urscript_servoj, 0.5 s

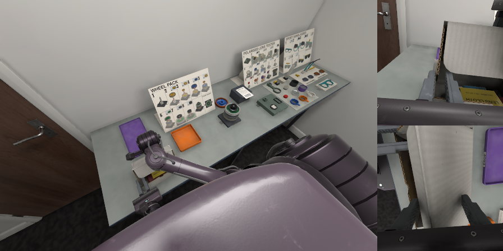R joints 9 4 -43 96 43 -99 -90, 428 -38 990, 8 0 -100, 100 1 8, 72. L joints -11 13 -65 77 70 10 28, 385 69 953, 99 3 -11, 3 -100 3, 16. Torso joints 946. Base. Head -30 54. Camera 117 -36 1648, 51 -30 -81, -50 -87 0
servoj([0.1551, 0.0776, -0.7549, 1.6823, 0.7543, -1.7282, -1.5764]) # right
rq_move(87) # right
servoj([-0.1957, 0.2323, -1.1430, 1.3361, 1.2208, 0.1662, 0.4857]) # left
rq_move(218) # left
set_torso([0.946])
set_base([0.000, 0.000, 0.0000])
set_head([-0.5255, 0.9414])

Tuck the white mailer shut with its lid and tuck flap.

servoj([0.0979, 0.1052, -0.7842, 1.7145, 0.7747, -1.6256, -1.5637]) # right
rq_move(89) # right
servoj([-0.3354, 0.2272, -1.0890, 1.4017, 1.2141, 0.2825, 0.4251]) # left
set_base([0.000, 0.000, -0.0001])
